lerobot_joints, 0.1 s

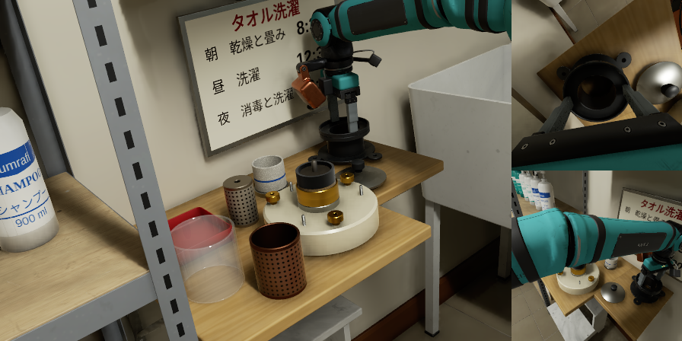R joints 14 26 75 0 78 -81, 885 -212 85, 0 0 -100, -91 40 0, 91. Camera 59 667 518, 74 -54 -40, -64 -75 -16
{"j1.pos": 14.4, "j2.pos": 25.8, "j3.pos": 75.3, "j4.pos": 0.0, "j5.pos": 78.4, "j6.pos": -80.5, "grip.pos": 83}

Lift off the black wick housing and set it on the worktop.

{"j1.pos": 14.5, "j2.pos": 25.9, "j3.pos": 76.1, "j4.pos": 0.0, "j5.pos": 77.6, "j6.pos": -80.6, "grip.pos": 94}
